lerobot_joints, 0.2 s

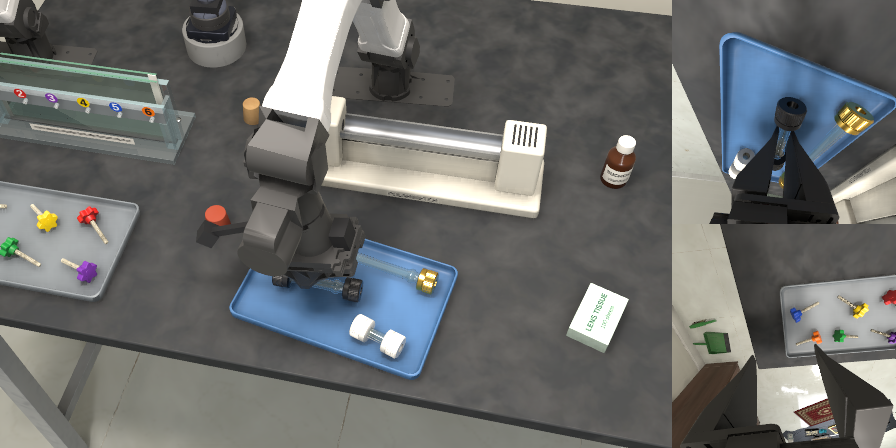R joints 0 22 77 79 90 -2, 397 -297 127, 5 1 -100, -4 100 1, 75. L joints 10 30 87 65 105 94, 450 231 28, 2 25 -97, -99 10 0, 13. Camera 995 392 919, -58 -12 -81, -15 99 -4
{"right_j1.pos": 0.5, "right_j2.pos": 21.6, "right_j3.pos": 76.9, "right_j4.pos": 78.6, "right_j5.pos": 89.5, "right_j6.pos": -1.8, "right_grip.pos": 100, "left_j1.pos": 10.2, "left_j2.pos": 30.0, "left_j3.pos": 86.6, "left_j4.pos": 64.6, "left_j5.pos": 104.6, "left_j6.pos": 94.4, "left_grip.pos": 18}

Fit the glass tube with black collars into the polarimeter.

{"right_j1.pos": 0.5, "right_j2.pos": 21.6, "right_j3.pos": 76.9, "right_j4.pos": 78.6, "right_j5.pos": 89.5, "right_j6.pos": -1.8, "right_grip.pos": 100, "left_j1.pos": 9.9, "left_j2.pos": 26.8, "left_j3.pos": 85.5, "left_j4.pos": 68.8, "left_j5.pos": 104.6, "left_j6.pos": 94.1, "left_grip.pos": 15}
